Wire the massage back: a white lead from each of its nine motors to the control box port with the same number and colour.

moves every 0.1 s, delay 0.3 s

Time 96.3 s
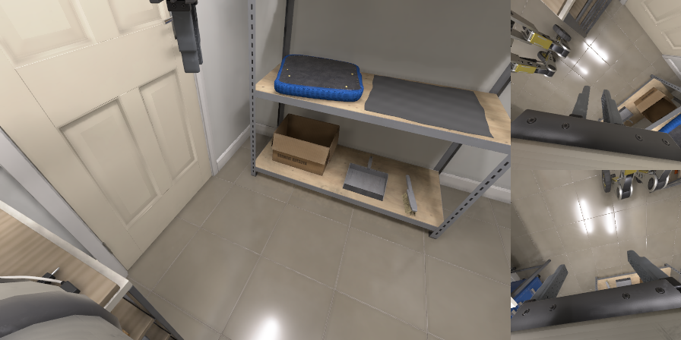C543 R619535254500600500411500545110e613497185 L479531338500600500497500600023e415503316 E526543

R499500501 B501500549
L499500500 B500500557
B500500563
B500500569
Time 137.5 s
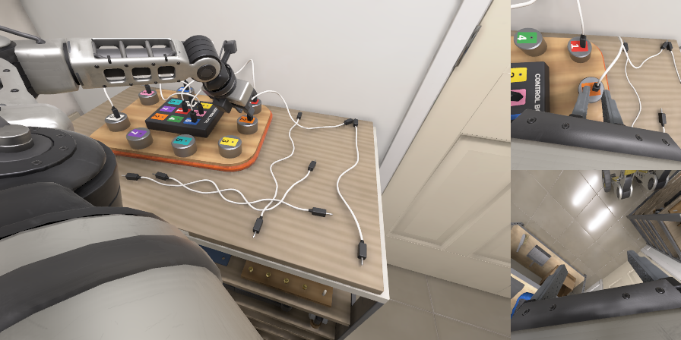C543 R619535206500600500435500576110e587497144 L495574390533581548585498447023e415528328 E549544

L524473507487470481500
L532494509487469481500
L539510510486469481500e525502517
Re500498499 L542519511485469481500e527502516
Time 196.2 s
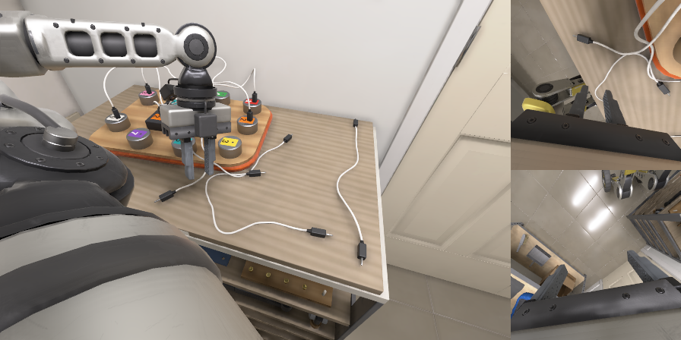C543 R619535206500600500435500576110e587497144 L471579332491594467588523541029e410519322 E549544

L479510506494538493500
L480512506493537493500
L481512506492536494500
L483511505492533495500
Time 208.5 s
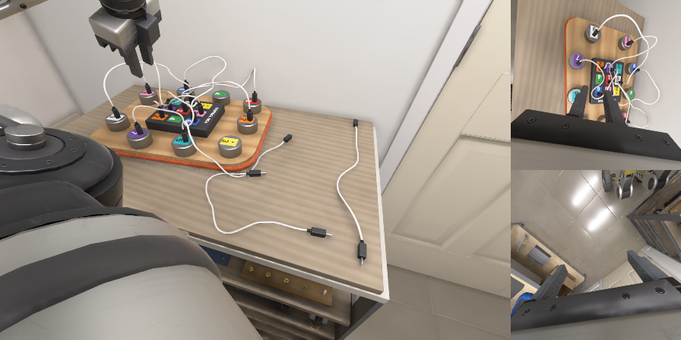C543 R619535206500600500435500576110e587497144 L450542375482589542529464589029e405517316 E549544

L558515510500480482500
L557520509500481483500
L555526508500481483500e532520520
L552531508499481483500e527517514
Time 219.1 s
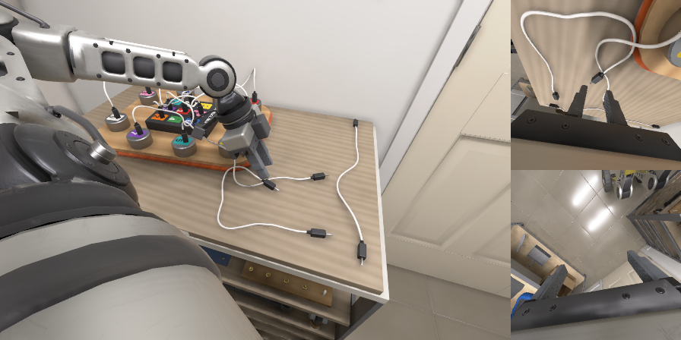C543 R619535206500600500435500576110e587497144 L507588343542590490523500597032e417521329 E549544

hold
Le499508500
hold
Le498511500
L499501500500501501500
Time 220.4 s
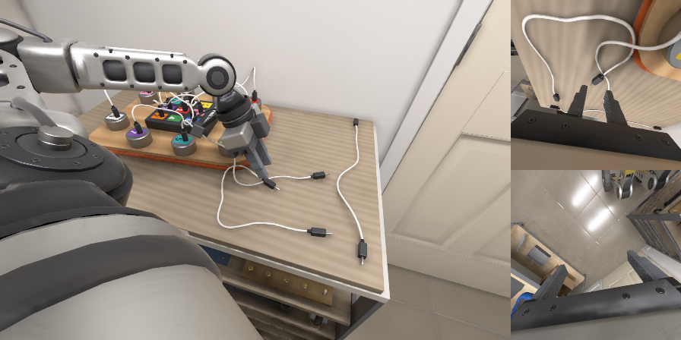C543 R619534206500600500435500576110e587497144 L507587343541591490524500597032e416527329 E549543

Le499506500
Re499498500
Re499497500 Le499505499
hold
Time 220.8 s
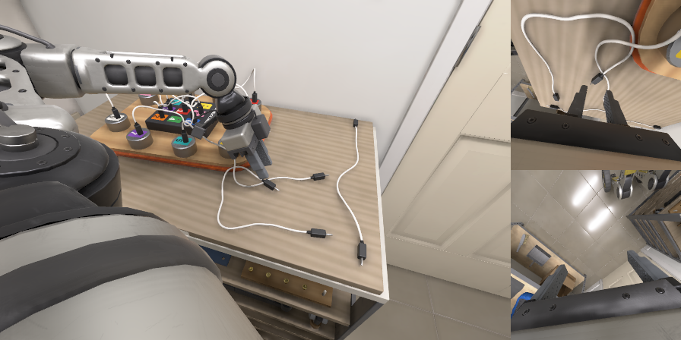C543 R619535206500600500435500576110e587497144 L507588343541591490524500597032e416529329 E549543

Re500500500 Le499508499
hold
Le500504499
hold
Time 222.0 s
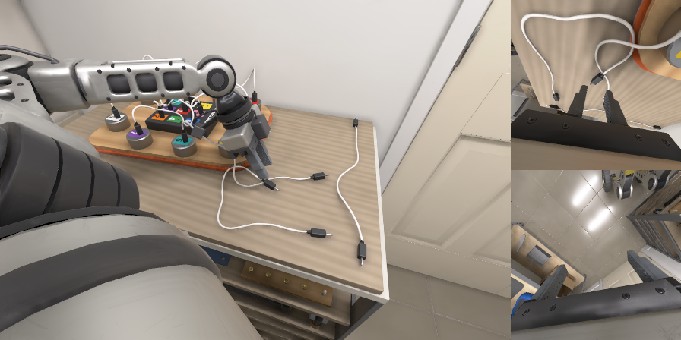C543 R619535206500600500435500576110e587497144 L507588343541591490524500597032e415535328 E549544

L504506499497508493496
L507513499494517487500
L506516500494518485500e503495504
L506516500495515486500e505492506
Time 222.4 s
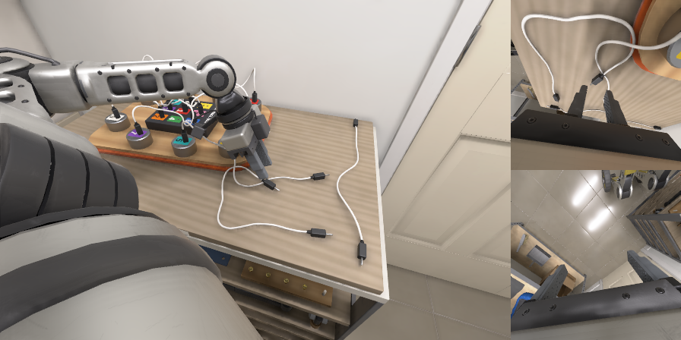C543 R619535206500600500435500576110e587497144 L508589343544589486529501596028e415536328 E549544

L503515500498509491500e506494507
L501513500
L500508499
L500503500500500500472
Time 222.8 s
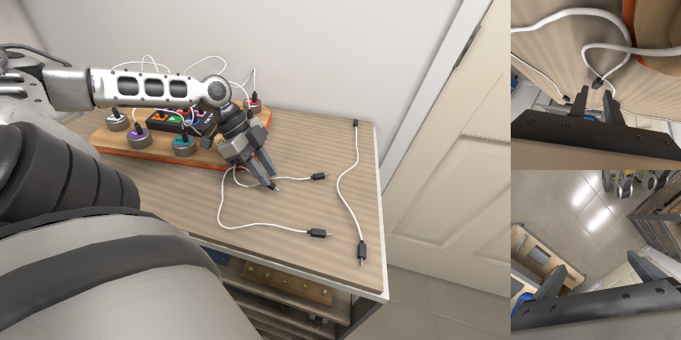C543 R619535206500600500435500576110e587497144 L510596343554578469549500587028e417533330 E549544

hold
hold
hold
L500498500
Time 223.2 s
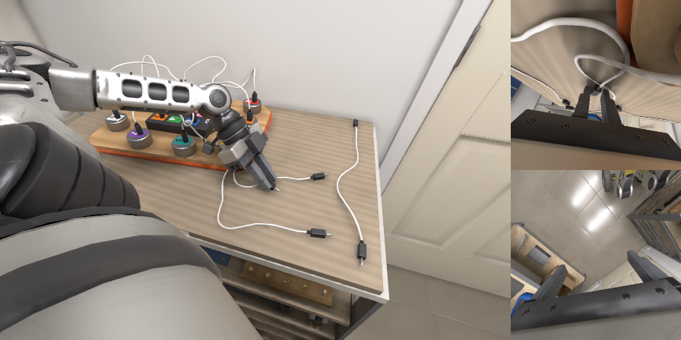C543 R619535206500600500435500576110e587497144 L510598343555578469549500587012e418533331 E549544

L499487500498498501500
L498474501495495502500
L496470503488487506500
L493471505481478509500
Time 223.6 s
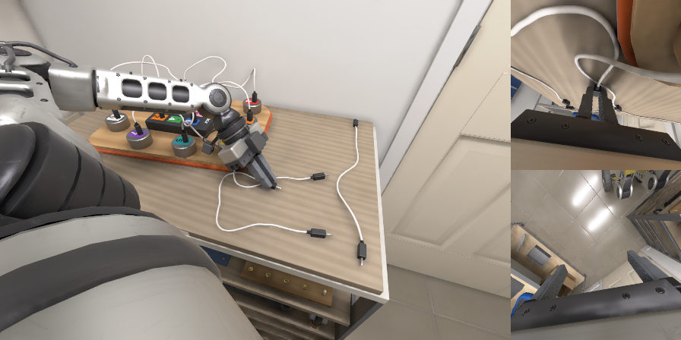C543 R619535206500600500435500576110e587497144 L510596343555578469548501588012e417533330 E549544

L492474506477474511500
L491475505476474512500
L491476505476475513500
L491477506477474513500
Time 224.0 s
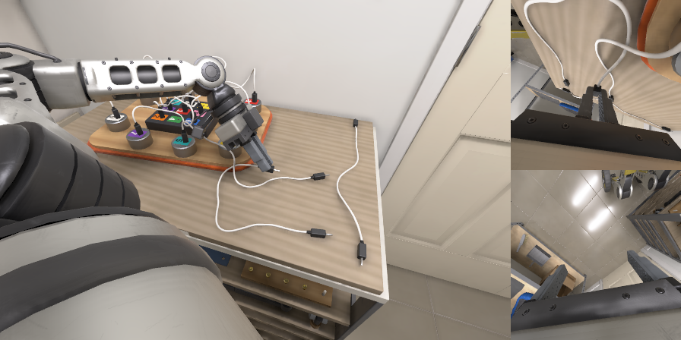C543 R619535206500600500435500576110e587497144 L507582345554576465515533593012e415534328 E549544

L492477506477474514500
L491477506476475514500
L490478506476475515500
L489481507477475515500
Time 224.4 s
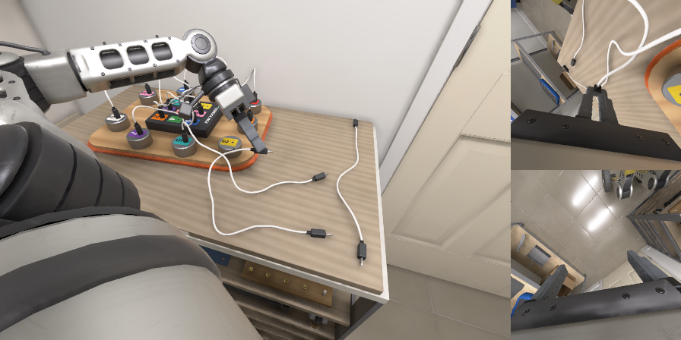C543 R619535206500600500435500576110e587497144 L503573347554574460476559578012e414534328 E549544

L487484509477475516500
L484488510476476516500
L482491511477476516500
L480494512477476517500
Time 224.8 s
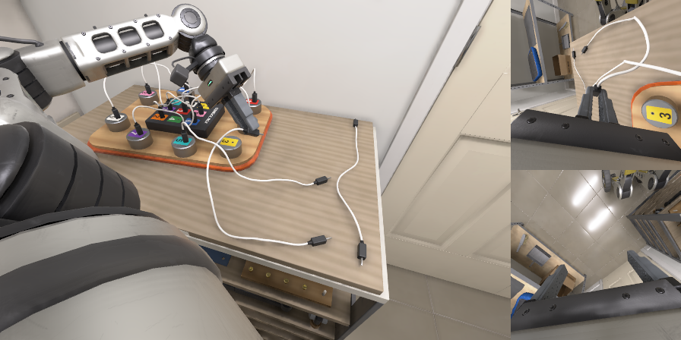C543 R619535206500600500435500576110e587497144 L498564351553572455439569538012e415533328 E549544

L480498513477476518500
L480502513477477518500
L481507512477477518500
L483512511477478519500
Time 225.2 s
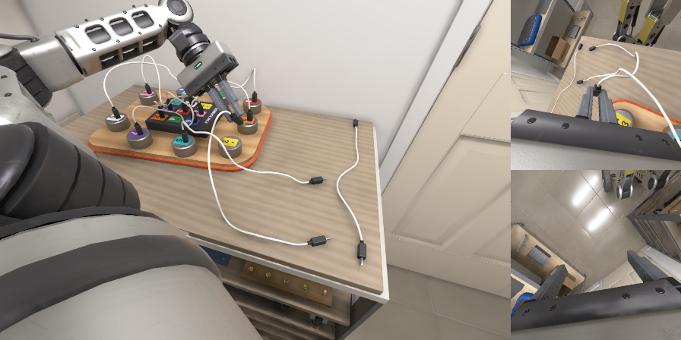C543 R619535206500600500435500576110e587497144 L490562356552568449417555489012e415532329 E549544

L485518510478480518500
L487520508481482516500
L491517505486487513500
L495512503491492509500
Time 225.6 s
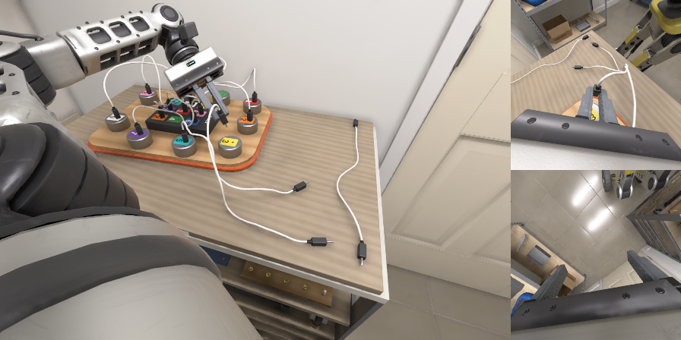C543 R619535206500600500435500576110e587497144 L482567361551565444417520448012e417531330 E549544

L498506502496496504500
L499502501499498501500
hold
hold
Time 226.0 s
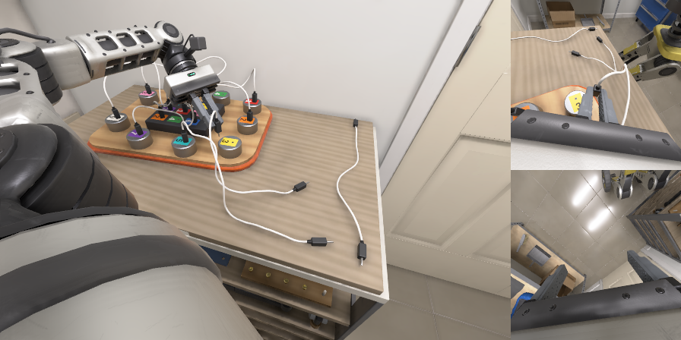C543 R619535206500600500435500576110e587497144 L480572363551563441424500435012e418531331 E549544

hold
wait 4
L510504509
L519508518
L519512517
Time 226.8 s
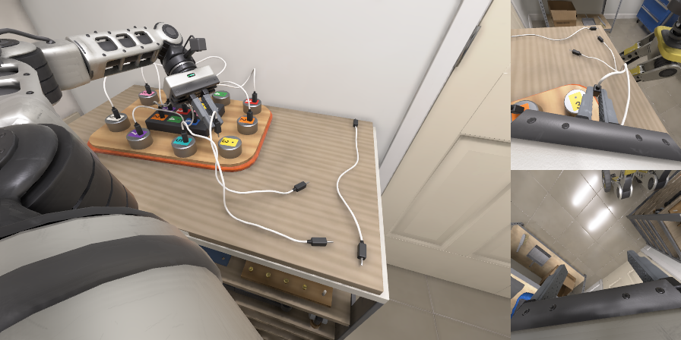C543 R619535206500600500435500576110e587497144 L480572363551563441425500434012e418531331 E549544

L511515510500500500500
L505513504
L501510502
L500508501
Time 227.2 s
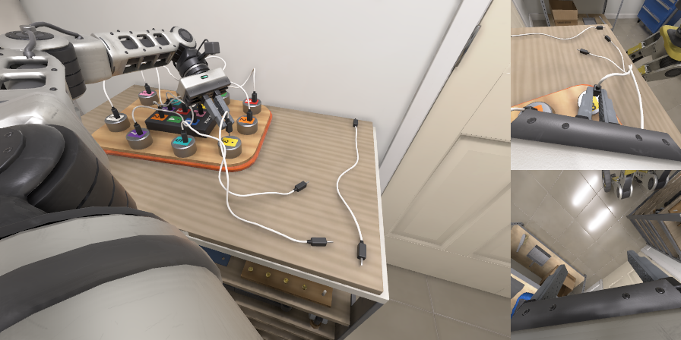C543 R619535206500600500435500576110e587497144 L486577369551563441424500435012e427530337 E549544

L500507500
L501506499
L501505499
L501505499
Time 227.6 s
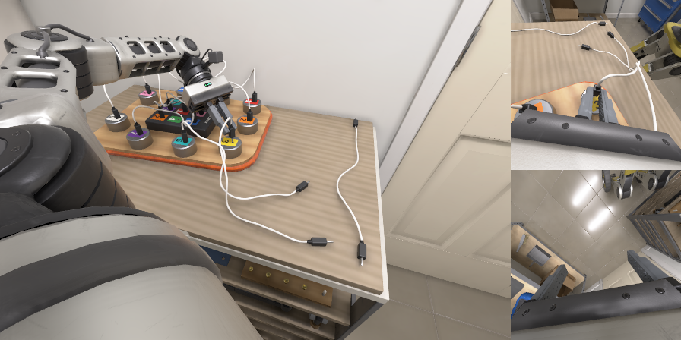C543 R619535206500600500435500576110e587497144 L487581369551563441424500434012e428531338 E549544

L501505499
L501504499
hold
hold
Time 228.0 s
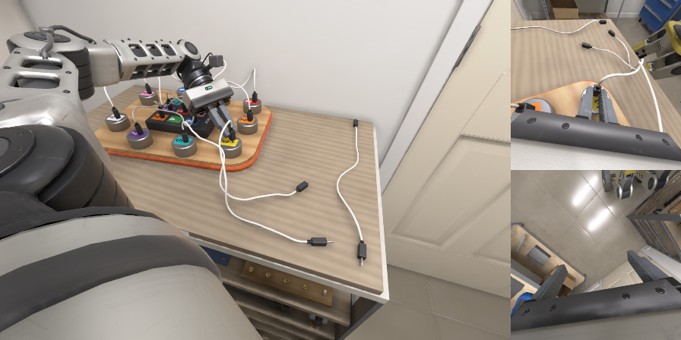C543 R619535206500600500435500576110e587497144 L487582369551563441425500434012e429531338 E549544

L501506499501500501500
L501509499
L501511499501500501500
L501514499501500502500
L501513499
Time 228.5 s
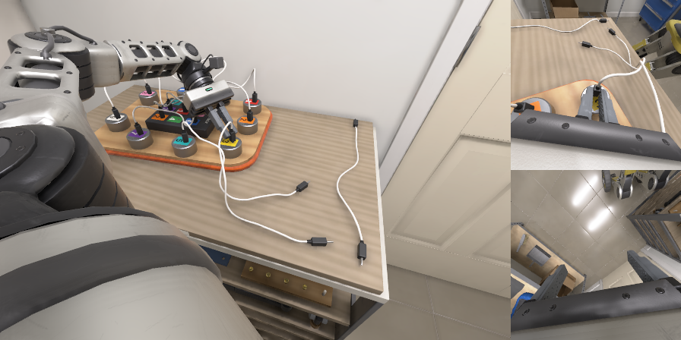C543 R619535206500600500435500576110e587497144 L487583369551563442425501434012e429531338 E549544

hold
L501512498
hold
hold
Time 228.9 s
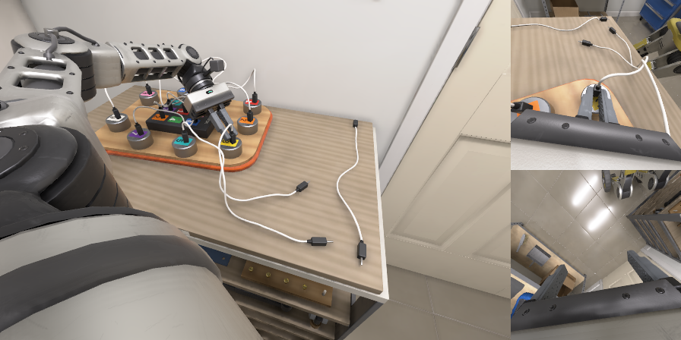C543 R619535206500600500435500576110e587497144 L487584370551563442425501434012e429531339 E549544

L501508499
L500505499500500501500
L500503500499500500500
L500500500
L500499500499500500500
L499498501
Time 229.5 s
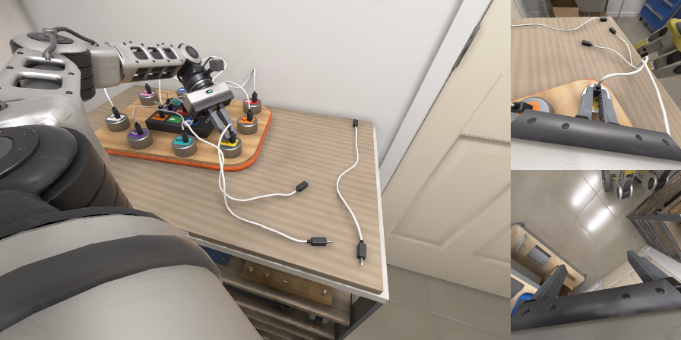C543 R619535206500600500435500576110e587497144 L487584369551563441425500434012e429531339 E549544

hold
hold
L499498500500500499511
hold
L500499501500500500500
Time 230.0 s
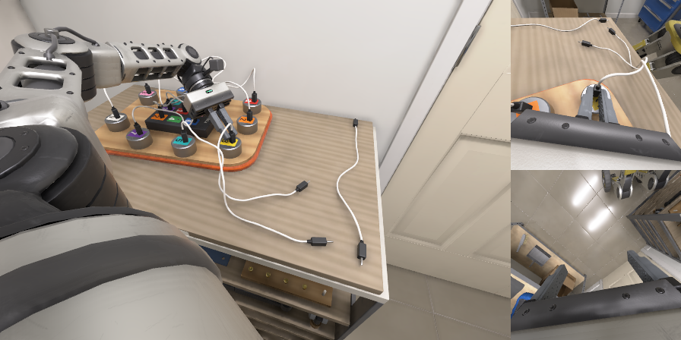C543 R619535206500600500435500576110e587497144 L487584369551562441424500434012e429531338 E549544

hold
L499499501501500501500
L495492505506500505500
L491482510512500510500
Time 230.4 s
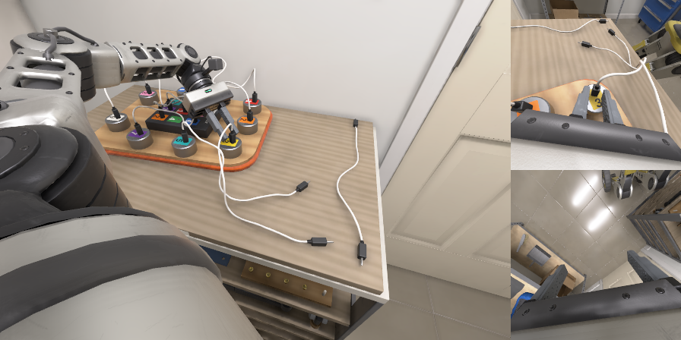C543 R619535206500600500435500576110e587497144 L487584369551562441424500434023e429531339 E549544

L489470512516502511500
L490460511519506508500
L496450506522513500500
L503446499523521493509
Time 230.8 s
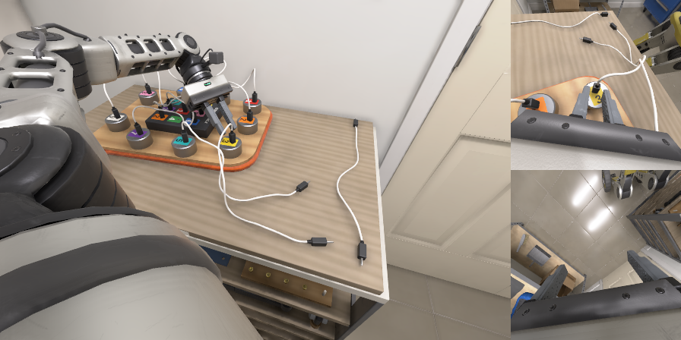C543 R619535206500600500435500576110e587497144 L484578372545574449424501435023e426530336 E549544

L512454490524526490500
L521469483524528490500
L531490477524529491500
L538507471524530492500
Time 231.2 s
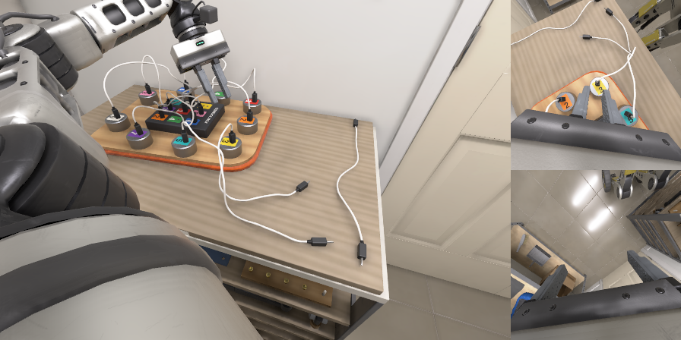C543 R619535206500600500435500576110e587497144 L484557374538586467412523458032e422528334 E549544

L541518468523530493500
L541523468523530494500
L538530471523530496500
L534535474524531497500
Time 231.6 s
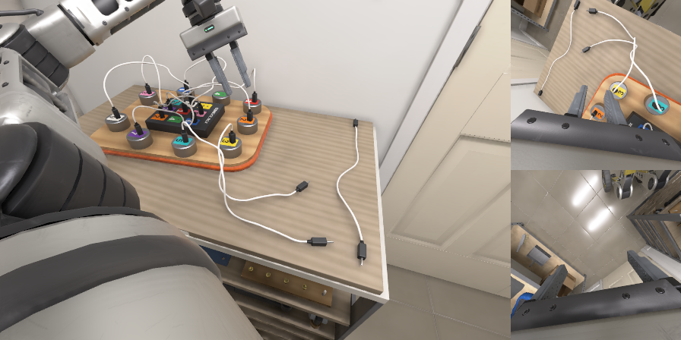C543 R619535206500600500435500576110e587497144 L497554363539591483409541511032e420529333 E549544

L530541476523530499500
L527544478522529500500
L525542481521527501500
Re500500500 L521537483519524502500e518498511
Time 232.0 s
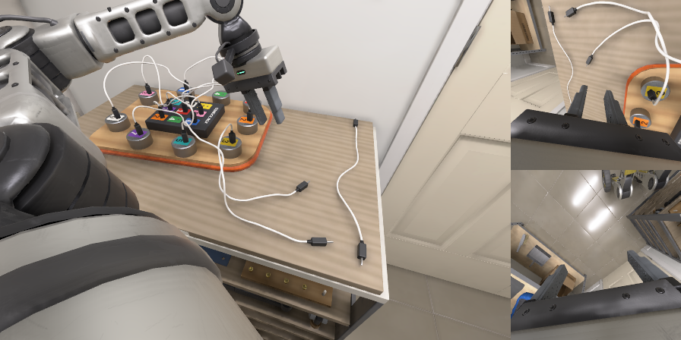C543 R619535206500600500435500576110e587497144 L513567350539592498429532563032e423529335 E549544

L516529487515519502500e517497510
L512520491510513501500
L506511495505507501500
L502503499
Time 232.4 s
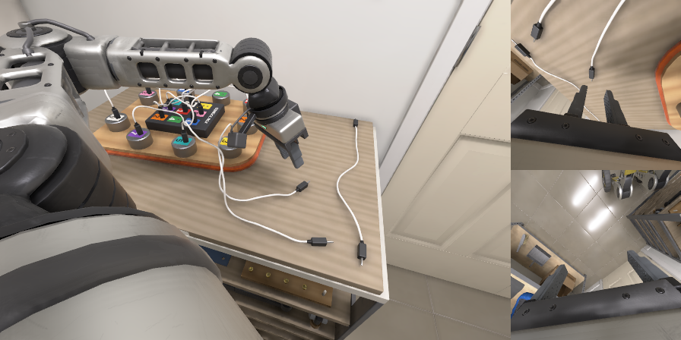C543 R619535206500600500435500576110e587497144 L523584342539591511459507591032e430528339 E549544

hold
hold
L502505501502500492500
L504509502505501485500
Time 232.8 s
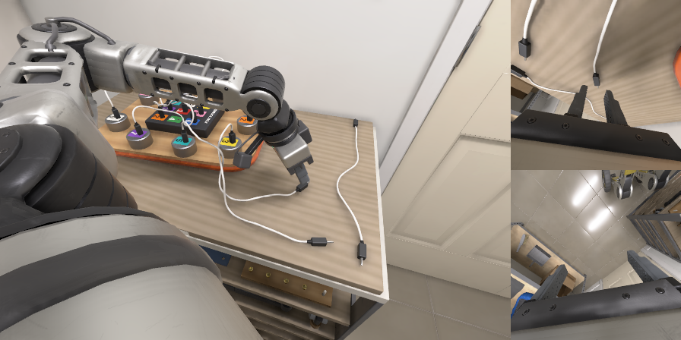C543 R619535206500600500435500576110e587497144 L525588340540591514468500595032e432529340 E549544

L504511501506502482500
L505511501506503481500
L505512501505502484500
L503512500504501489500
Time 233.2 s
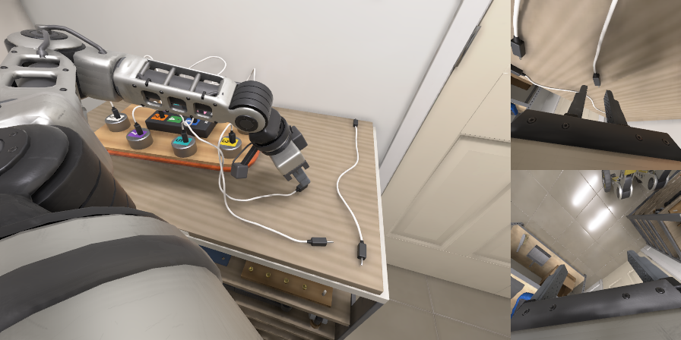C543 R619535206500600500435500576110e587497144 L527592341555581518469500595032e426531337 E549544

L501512500502501495500
L500511500
L500507500
L500502500500500500468
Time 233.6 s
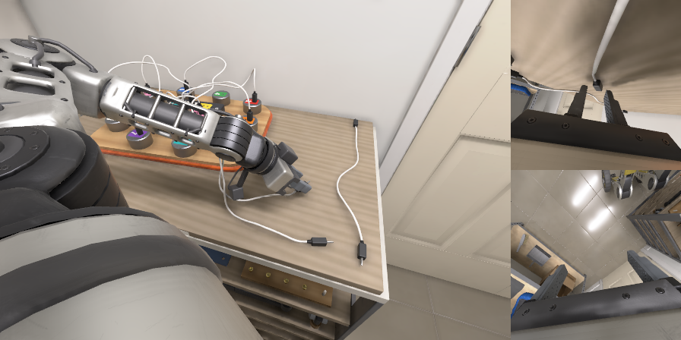C543 R619535206500600500435500576110e587497144 L528597341569570520472500596032e423533335 E549544

L500500500
hold
hold
L500498503
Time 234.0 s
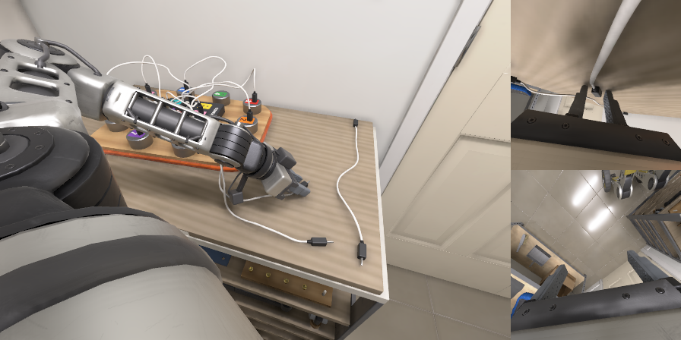C543 R619535206500600500435500576110e587497144 L528598341569569520472500596012e424533335 E549544

L502487515499499499500
L501473528497496499500
L491463535490489497500
L480457535483481495500
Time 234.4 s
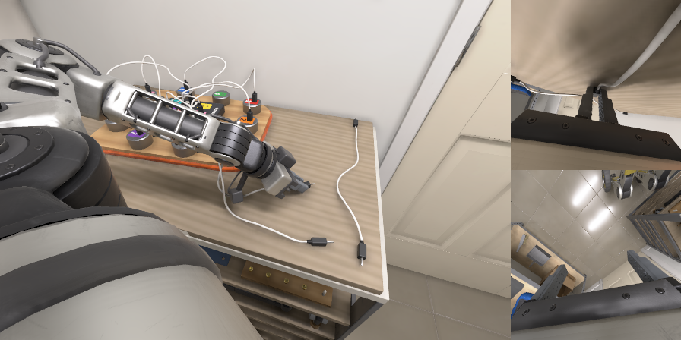C543 R619535206500600500435500576110e587497144 L529596343569569520471501596012e423533335 E549544

L470454525478476493500
L465453514476474492500e472506471
L464453507475473492500e475511472
L463453504475473492500
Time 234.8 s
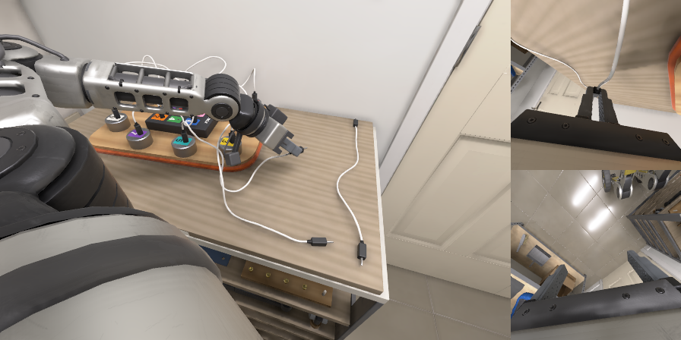C543 R619535206500600500435500576110e587497144 L521578357568570522449524583012e414532327 E549544

L462455501475473492500
L460457499475473492500
L457462501475473492500
L454469505476473492500
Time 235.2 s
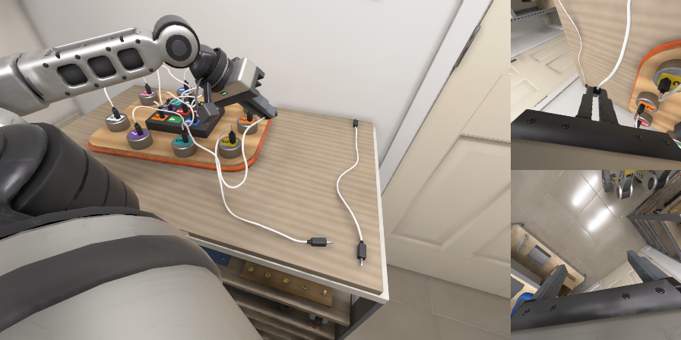C543 R619535206500600500435500576110e587497144 L505558360568570524428555542012e404536316 E549544

L451478511476472491500e491508481
L449485515475472491500e492507483
L447488517476472491500e494503486
L447489517476472492500e495500489
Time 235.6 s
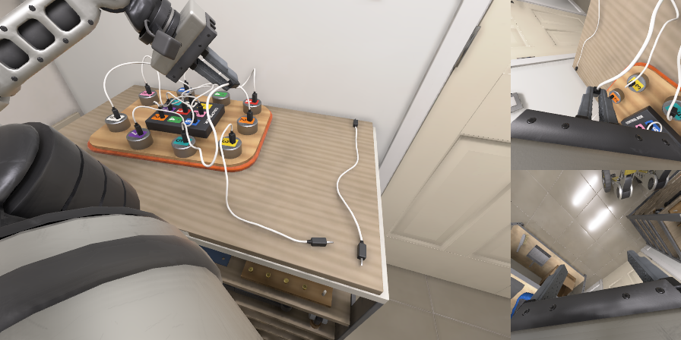C543 R619535206500600500435500576110e587497144 L485544362567570525430570489012e399540307 E549544

L448490519476473491500e497497494
L451493522477473491500
L460499529477472491500
L470505536477472491500
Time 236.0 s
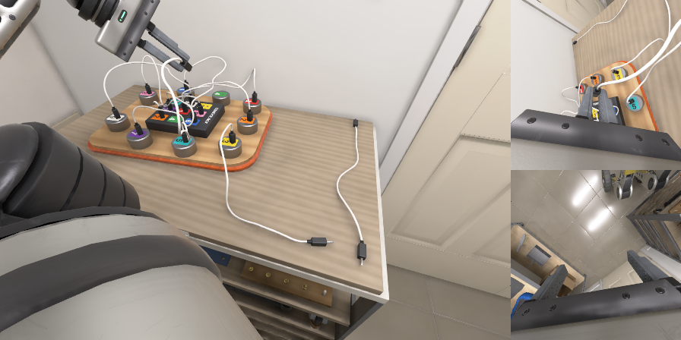C543 R619535206500600500435500576110e587497144 L462539370566571526455565439012e397540302 E549543

L481513542478474491500
L489518546480474491500
L494521548480475492500
L496521547481476492500
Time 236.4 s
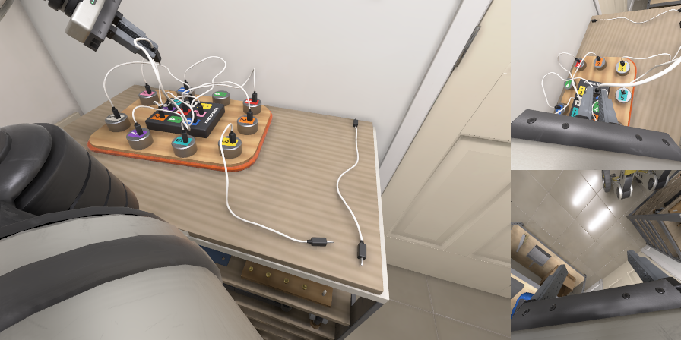C543 R619535206500600500435500576110e587497144 L448540384565571528494541409012e399535307 E549544

L497520543484478493500
L497516536487482494500
L498512526490487496500
L500508518494491497500
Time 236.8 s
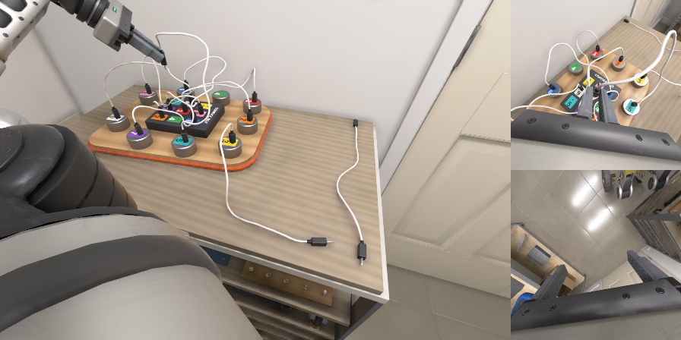C543 R619535206500600500435500576110e587497144 L445549404563571530531512406012e406531319 E549544

L500504509497496499500
L500501503499499500500
hold
hold
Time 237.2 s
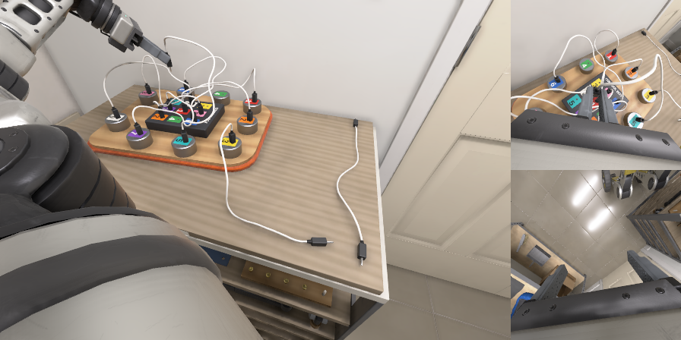C543 R619535206500600500435500576110e587497144 L445552412563572531544499410012e411530325 E549544

hold
L494500511
L488501521501500499500
L489508521
L491515515
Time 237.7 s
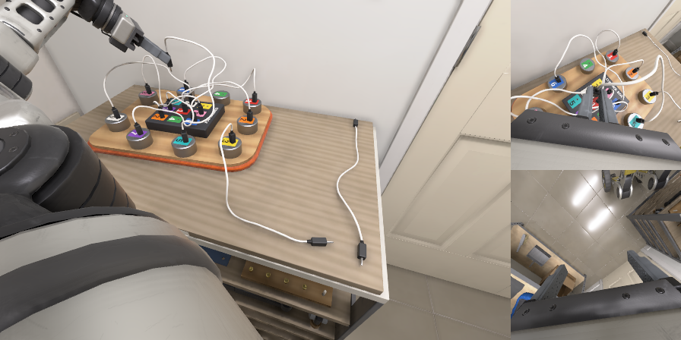C543 R619535206500600500435500576110e587497144 L444552414563572531544500410012e414529327 E549544

L495520508
L498523503
L499525500
L499525499
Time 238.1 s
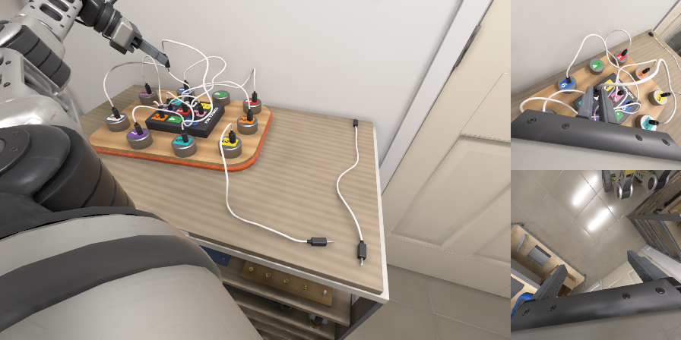C543 R619535206500600500435500576110e587497144 L440558421563571531544500410012e422529334 E549544

L500525500
L500525500
L500525500
L500523500
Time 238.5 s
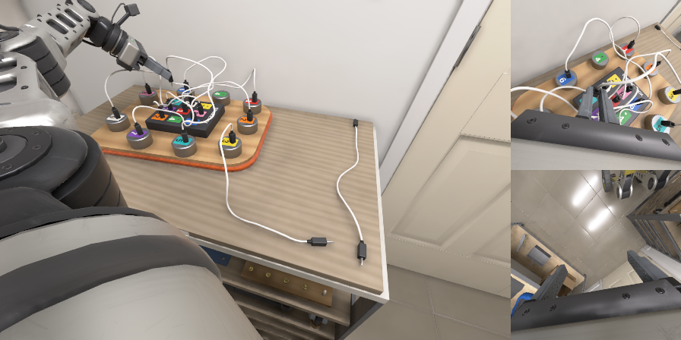C543 R619535206500600500435500576110e587497144 L440569421563571531544500410012e421530333 E549544

L502517501
L504510502
L503505501
L501502500
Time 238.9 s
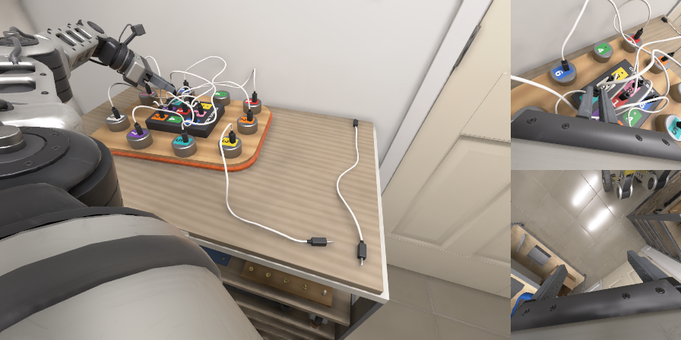C543 R619535206500600500435500576110e587497144 L440578421563571531544500410012e422532334 E549544

hold
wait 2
L500498500
L500497500
L500500500
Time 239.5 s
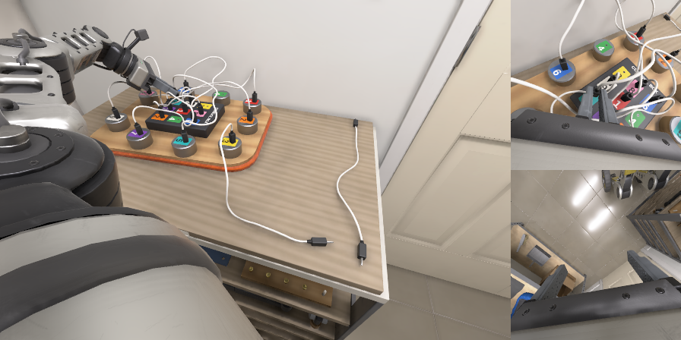C543 R619535206500600500435500576110e587497144 L441579421563571531544500410012e422532334 E549544

L500503500
L500505500500501500500
L500504500
hold
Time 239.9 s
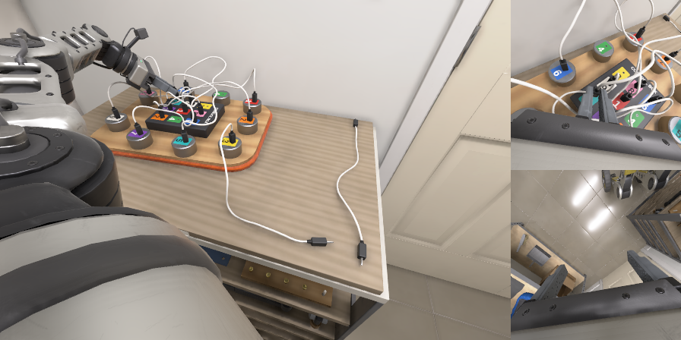C543 R619535206500600500435500576110e587497144 L441579421563571531544500410012e422532334 E549544

hold
L501502500
L501503500
L501504500
L501506500
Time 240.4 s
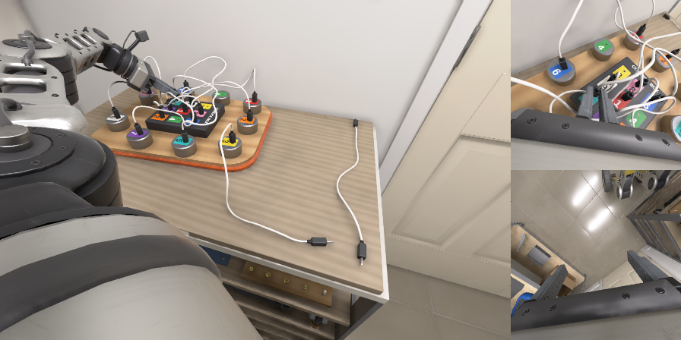C543 R619535206500600500435500576110e587497144 L441580421564571531544500410012e423532335 E549544

hold
L501504501499500501500
hold
hold
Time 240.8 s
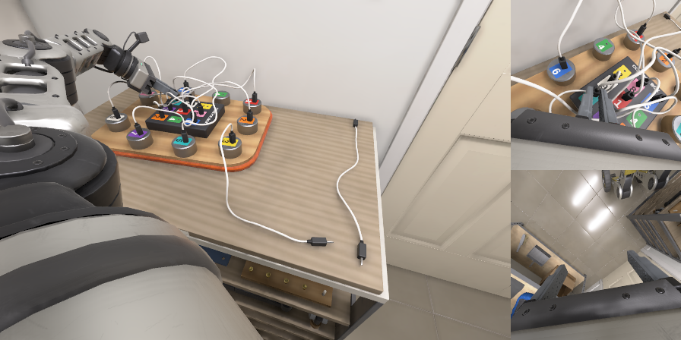C543 R619535206500600500435500576110e587497144 L441581421564570531544500410012e423533335 E549543

L501506501
L501510501499500501500
L502513501499500502500
L502515501
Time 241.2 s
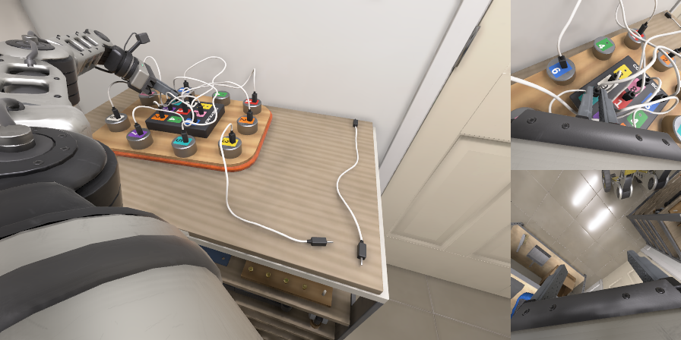C543 R619535206500600500435500576110e587497144 L441581421563571531544500410012e424533335 E549544

L502515501
L502515501498501503500
L503515501
hold
